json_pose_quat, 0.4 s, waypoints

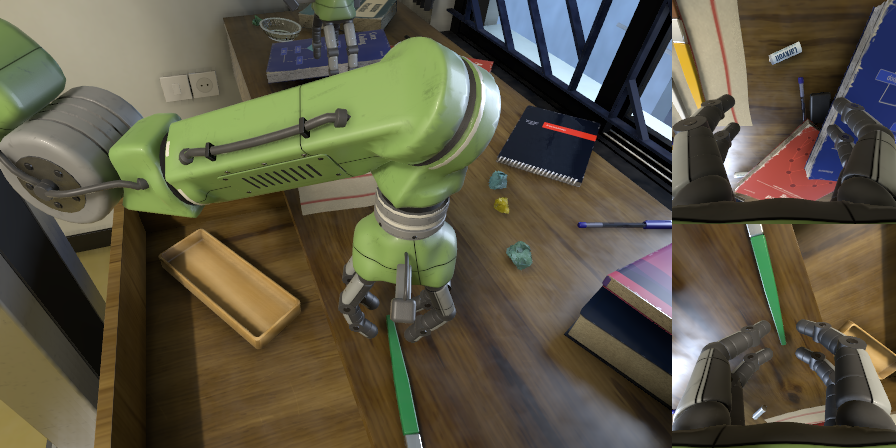R 408 -373 853, 0 1 -100, -91 40 1, 28, tips 18 -22 147, 18 22 146, -18 22 147, -18 -22 147. L 516 183 888, 0 0 -100, 4 100 0, 110, tips 18 63 147, 18 -63 147, -18 -63 147, -18 63 147. Base. Camera 265 -617 1256, 22 69 -69, 95 -30 0
{"right": {"position": [0.408, -0.373, 0.853], "rotation": [0.004, -0.545, 0.838, 0.006], "gripper": 0.028, "thumb": [0.018, -0.022, 0.147], "index": [0.018, 0.022, 0.146], "middle": [-0.018, 0.022, 0.147], "ring": [-0.018, -0.022, 0.147]}, "left": {"position": [0.516, 0.183, 0.888], "rotation": [0.002, 0.018, 1.000, 0.000], "gripper": 0.110, "thumb": [0.018, 0.063, 0.147], "index": [0.018, -0.063, 0.147], "middle": [-0.018, -0.063, 0.147], "ring": [-0.018, 0.063, 0.147]}, "base": [0.000, 0.000, 0.000]}

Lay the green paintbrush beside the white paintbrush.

{"right": {"position": [0.399, -0.423, 0.851], "rotation": [0.001, -0.617, 0.787, 0.001], "ring": [-0.018, -0.022, 0.146]}, "left": {"rotation": [0.002, 0.018, 1.000, 0.001], "gripper": 0.111, "index": [0.018, -0.064, 0.147]}}
